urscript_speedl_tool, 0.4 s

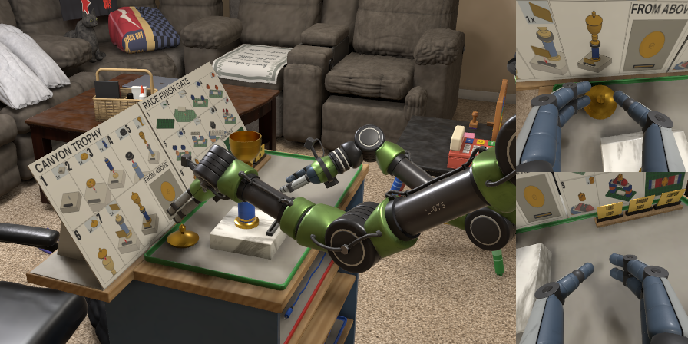R 73 746 1568, -70 58 43, 53 0 85, 22, tips 0 -20 145, 12 19 146, -12 19 146. L -179 724 1394, -57 74 35, 52 0 85, 32, tips 0 25 146, 12 -24 146, -12 -24 147. Base. Camera 1614, 0 41 91, 100 1 0

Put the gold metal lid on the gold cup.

speedl(in_tool([0.000, 0.000, 0.000, 0.00, 0.00, 0.00]), a=5) # right
rq_move(210) # right
set_thumb([0.000, 0.000, 0.000]) # right
set_index([0.000, 0.000, 0.000]) # right
set_middle([0.000, 0.000, 0.000]) # right
speedl(in_tool([-0.021, 0.001, 0.023, 0.00, 0.00, 0.00]), a=5) # left
rq_move(191) # left
set_thumb([0.000, 0.000, 0.000]) # left
set_index([0.000, 0.000, 0.000]) # left
set_middle([0.000, 0.000, 0.000]) # left
set_base([0.000, 0.000, 0.000])
